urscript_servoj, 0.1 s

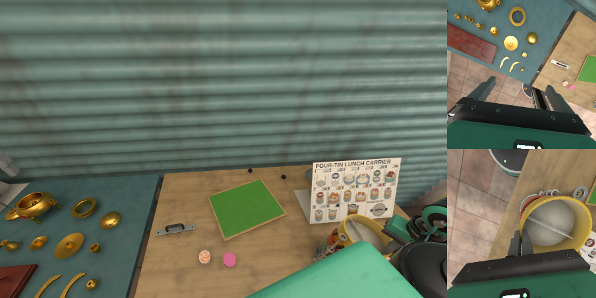R joints 82 138 -109 136 -103 69 -111, 132 -556 236, 0 0 -100, 94 34 0, 4. L joints -27 132 26 100 125 -77 25, 548 402 501, 0 0 -100, 0 -100 0, 110. Torso joints 788. Base. Head -20 40. Camera 132 -30 788, 72 -26 -65, -34 -94 0
servoj([1.4382, 2.4128, -1.8966, 2.3676, -1.8019, 1.2106, -1.9394]) # right
rq_move(245) # right
servoj([-0.4768, 2.2961, 0.4537, 1.7452, 2.1826, -1.3475, 0.4415]) # left
rq_move(0) # left
set_torso([0.788])
set_base([0.000, 0.000, 0.0000])
set_head([-0.3485, 0.6994])

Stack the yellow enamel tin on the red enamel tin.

servoj([1.4464, 2.4026, -1.9369, 2.3565, -1.8292, 1.1845, -1.9339]) # right
rq_move(255) # right
servoj([-0.4732, 2.2966, 0.4547, 1.7430, 2.1848, -1.3522, 0.4401]) # left
set_torso([0.785])
set_base([0.000, 0.000, 0.0002])
set_head([-0.3469, 0.7001])
